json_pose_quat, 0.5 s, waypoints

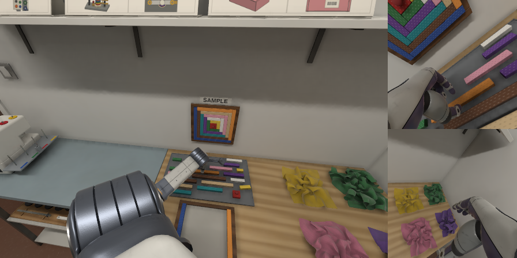R 595 35 522, 0 0 -100, 100 0 0, 96, tips 15 -12 123, 21 106 124, 4 106 125, -13 107 122, -28 104 102. L 453 572 38, 3 4 -100, -62 -78 -5, 13, tips 15 -28 124, 15 -67 125, 6 -44 74, -10 -40 66, -21 -39 60. Base. Camera 96 75 739, 42 70 -58, 86 -52 0
{"right": {"position": [0.595, 0.035, 0.522], "rotation": [0.000, -0.707, -0.707, 0.000], "gripper": 0.096, "thumb": [0.015, -0.012, 0.123], "index": [0.021, 0.106, 0.124], "middle": [0.004, 0.106, 0.125], "ring": [-0.013, 0.107, 0.122], "little": [-0.028, 0.104, 0.102]}, "left": {"position": [0.453, 0.572, 0.038], "rotation": [0.022, -0.944, 0.330, -0.006], "gripper": 0.013, "thumb": [0.015, -0.028, 0.124], "index": [0.015, -0.067, 0.125], "middle": [0.006, -0.044, 0.074], "ring": [-0.010, -0.040, 0.066], "little": [-0.021, -0.039, 0.060]}, "base": [0.000, 0.000, 0.000]}

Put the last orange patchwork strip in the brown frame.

{"left": {"position": [0.453, 0.573, 0.025], "rotation": [0.022, -0.945, 0.327, -0.006], "gripper": 0.012, "index": [0.015, -0.066, 0.125], "ring": [-0.010, -0.040, 0.065]}}
